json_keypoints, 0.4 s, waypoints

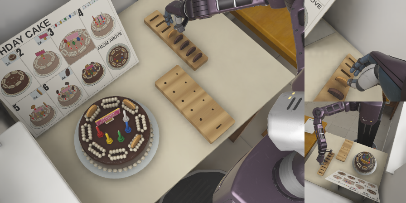R 568 -315 79, 2 0 -100, 100 -9 2, 14, tips 13 26 105, 20 52 106, 6 53 106, -8 33 56, -18 33 50. Base. Camera 140 213 991, 28 -28 -92, -72 -70 -1
{"arm": {"points": [565.7, -316.0, 199.2, 551.1, -313.9, 78.9, 584.8, -316.9, 79.5], "thumb": [12.8, 26.3, 104.5], "index": [20.2, 52.5, 105.6], "middle": [5.7, 52.8, 105.5], "ring": [-8.3, 33.5, 55.5], "little": [-17.7, 33.0, 49.6]}, "base": [0.0, 0.0, 0.000]}

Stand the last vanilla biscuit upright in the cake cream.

{"arm": {"points": [566.1, -314.0, 162.2, 551.8, -313.3, 41.9, 584.8, -316.3, 42.5], "thumb": [12.8, 26.0, 104.5], "index": [20.2, 52.0, 105.7], "middle": [5.7, 53.0, 105.5], "ring": [-8.3, 33.7, 55.1], "little": [-17.5, 33.3, 49.4]}, "base": [-0.1, 0.2, 0.000]}
